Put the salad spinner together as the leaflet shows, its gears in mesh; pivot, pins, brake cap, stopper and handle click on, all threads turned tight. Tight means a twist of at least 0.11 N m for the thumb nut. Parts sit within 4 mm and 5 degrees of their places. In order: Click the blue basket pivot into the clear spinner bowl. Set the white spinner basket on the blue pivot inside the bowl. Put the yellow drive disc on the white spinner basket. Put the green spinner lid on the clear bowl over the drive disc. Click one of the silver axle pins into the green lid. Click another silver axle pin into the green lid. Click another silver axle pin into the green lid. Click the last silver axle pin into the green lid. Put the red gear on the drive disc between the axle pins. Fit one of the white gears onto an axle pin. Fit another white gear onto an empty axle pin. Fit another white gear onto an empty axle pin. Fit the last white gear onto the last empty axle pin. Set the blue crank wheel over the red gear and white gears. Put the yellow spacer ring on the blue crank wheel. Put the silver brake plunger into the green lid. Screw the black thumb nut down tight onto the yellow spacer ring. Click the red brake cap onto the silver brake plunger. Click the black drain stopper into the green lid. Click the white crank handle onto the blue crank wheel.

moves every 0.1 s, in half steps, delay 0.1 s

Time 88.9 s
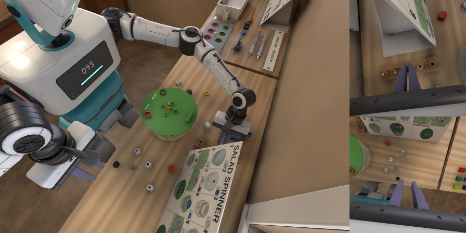C559 R443625280500600500454500411025e385583240 L545682315484594469412500547006e514609398

L498454499
L495428502
L489412506
L480404511e505444522
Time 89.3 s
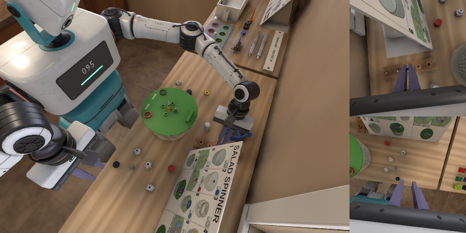C559 R443625280500600500454500411025e385583240 L544670315485594469411501546006e515604400

L468406516
L455416521
L444428527
L432440533
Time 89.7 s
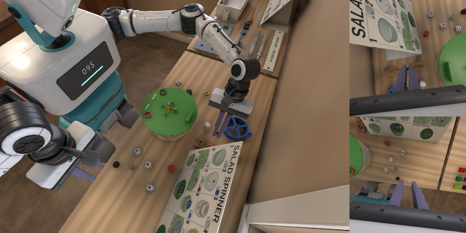C559 R443625280500600500454500411025e385583240 L536651319485594469411501546006e516593408

L422450537
L413460542e496472557
L408470544
L405480545
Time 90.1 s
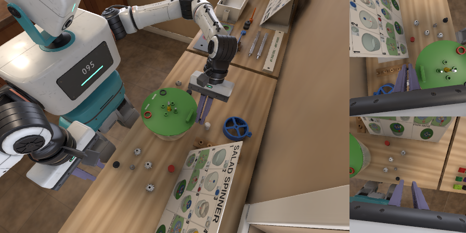C559 R443625280500600500454500411025e385583240 L518640328485594469411501546006e516587421

L404488546
L407498545e491490544
L413508542e492492538
L430522532e495502526
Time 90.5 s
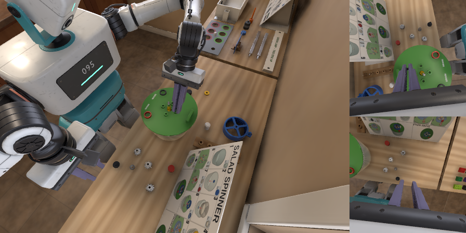C559 R443625280500600500454500411025e385583240 L497638338485594469411501546006e514584433

L452534522
L475536511
L492528503
L497516501
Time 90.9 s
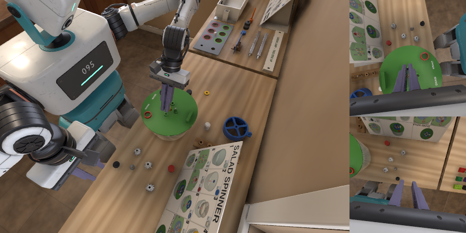C559 R443625280500600500454500411025e385583240 L489645343484594470411500546006e513585437

hold
hold
hold
L501508498
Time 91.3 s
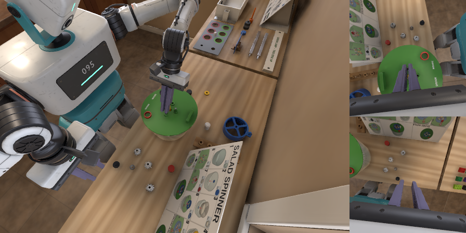C559 R443625280500600500454500411025e385583240 L488646343484594470412500547006e514586437

L502514496
L501518498
L500518500
L502516501
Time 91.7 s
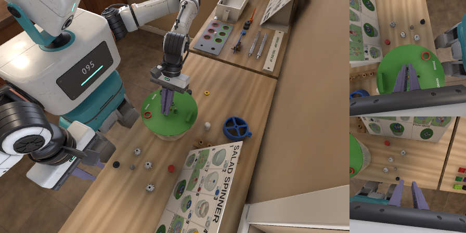C559 R443625280500600500454500411025e385583240 L488650342484594469412500547006e514588437

L502516501
hold
L502512501
hold
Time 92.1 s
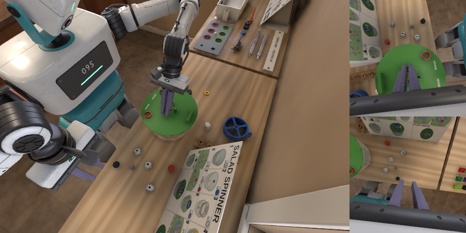C559 R443625280500600500454500411025e385583240 L488651342484594469412500547006e514589437

hold
L501514498
L501520498
hold
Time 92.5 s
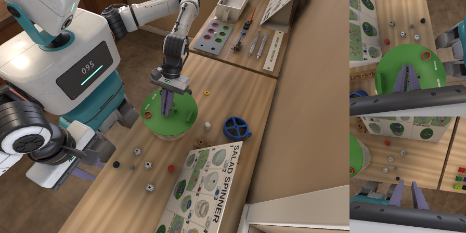C559 R443625281500600500454500411025e385583240 L488651342484594469412500547006e514589437

L501518498
L503506499
L502494501
L502492501
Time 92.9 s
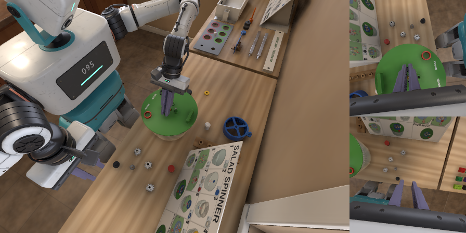C559 R443625280500600500454500411025e385583240 L488651343484594470412500547006e514589437

hold
hold
hold
L500502500
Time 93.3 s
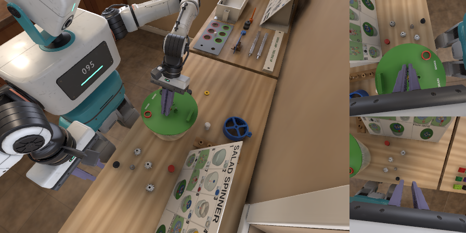C559 R443625280500600500454500411025e385583240 L489650343484594470412500547006e514589437

L500506500500500500512
hold
hold
hold
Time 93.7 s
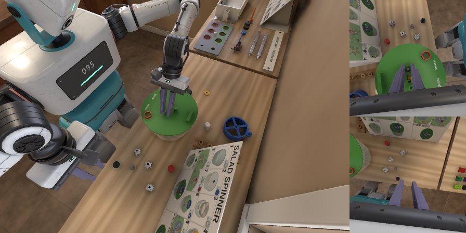C559 R443625280500600500454500411025e385583240 L489651343484594470412500547018e514589437

L500498500
L500482500e497486501
L503464499500500500511e496478500
L517458492
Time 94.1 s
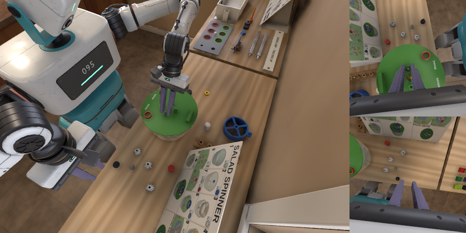C559 R443625280500600500454500411025e385583240 L489648342484594469411500546028e514588437

L533460484500498500500
L559470472500494500500
L578484463497492501500
L587498458497492501500e507504470
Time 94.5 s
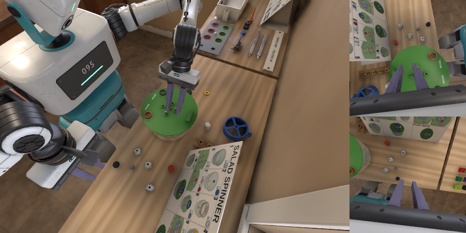C559 R443625280500600500454500411025e385583240 L501640337485594468410500543029e514586433

L591506456497490501500e507502461
L591510456498490499500
L592514456496488498500
L592520456496488498500
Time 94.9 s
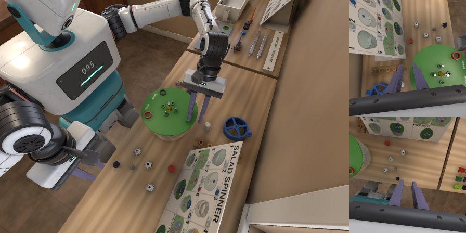C559 R443625280500600500454500411025e385583240 L521642327486593466407500536029e516587423

L590526457496488500500
L588532457496488500500e502514444
L584540459496488498500
L576550462497490497500
